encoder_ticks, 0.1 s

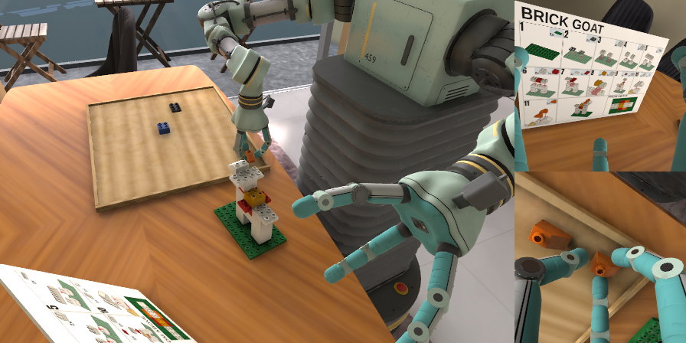R joints 73 39 -93 127 -143 106 149, 363 -145 768, 0 0 -100, 6 100 0, 28, tips 0 -22 147, 19 11 147, -19 11 147. L joints -37 97 38 130 -161 54 24, 539 398 1049, 92 -2 -39, 30 -57 76, 142, tips 0 82 147, 71 -41 147, -71 -41 147. Torso joints 289. Base. Camera 718 524 1345, -38 -66 -65, -88 47 4
2873,2493,993,3498,426,3250,3746,28,0,-22,147,19,11,147,-19,11,147,1625,3157,2475,3530,211,2657,2319,142,0,82,147,71,-41,147,-71,-41,147,289,0,0,2048

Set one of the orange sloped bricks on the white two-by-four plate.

2873,2493,993,3498,426,3250,3747,23,0,-18,147,15,9,147,-14,8,147,1625,3157,2475,3530,211,2657,2319,142,0,82,147,71,-41,147,-71,-41,147,289,0,0,2048
